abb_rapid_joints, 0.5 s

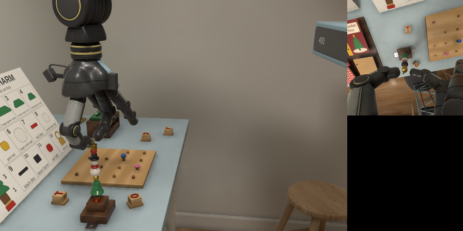R joints -30 48 -26 109 37 32 88, 682 101 978, 1 0 -100, -34 -94 0, 22, tips 0 -24 158, 30 123 158, 0 21 160, -30 124 157. Torso joints 680. Base. Camera 482 778 1261, 4 -95 -31, -100 -4 0
MoveAbsJ [-29.6,47.9,-26.1,108.5,37.4,32.0,88.3], vmax, fine, tool0;
g_MoveTo 21.5;
Set_thumb [0.0,-23.8,157.9];
Set_index [30.3,123.4,158.2];
Set_middle [0.0,21.0,160.4];
Set_ring [-30.3,124.5,156.9];
Set_torso [679.5];
Set_base [0.0,0.0,0.0];

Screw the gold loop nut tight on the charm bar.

MoveAbsJ [-18.7,45.3,-12.0,108.1,17.9,28.2,42.9], vmax, fine, tool0;
g_MoveTo 21.7;
Set_thumb [0.0,-23.7,157.9];
Set_index [30.3,125.5,156.5];
Set_middle [0.0,21.1,159.6];
Set_ring [-30.3,124.7,156.7];
Set_base [0.1,0.0,0.0];
